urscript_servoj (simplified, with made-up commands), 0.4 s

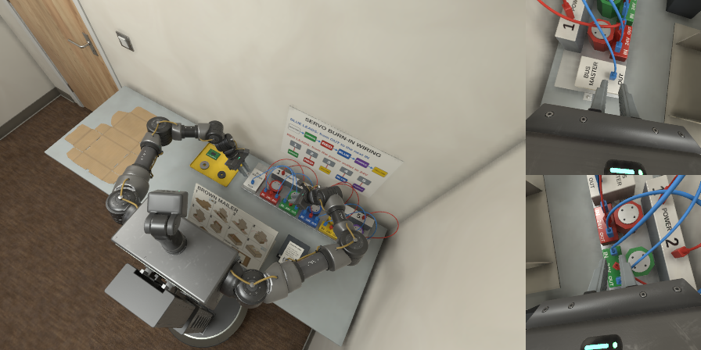R joints 86 42 -100 89 -51 19 51, 569 -203 119, 1 55 -84, 100 -1 0, 21. L joints 81 29 -92 87 -52 11 59, 570 69 125, 0 -60 -80, -100 0 0, 21. Torso joints 760. Base. Camera -38 -296 1404, 44 20 -88, 51 -86 6
right: servoj([1.4985, 0.7272, -1.7539, 1.5477, -0.8944, 0.3311, 0.8939])
right: rq_move(207)
left: servoj([1.4065, 0.4998, -1.5980, 1.5242, -0.9106, 0.1989, 1.0302])
left: rq_move(207)
set_torso([0.760])
set_base([0.000, 0.000, 0.0000])

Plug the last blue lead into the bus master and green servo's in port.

right: servoj([1.7180, 0.9365, -1.7229, 1.7080, -1.0435, 0.4023, 1.0451])
left: servoj([1.5793, 0.6580, -1.5314, 1.7337, -1.0323, 0.2999, 1.1638])
set_base([0.000, 0.000, 0.0001])
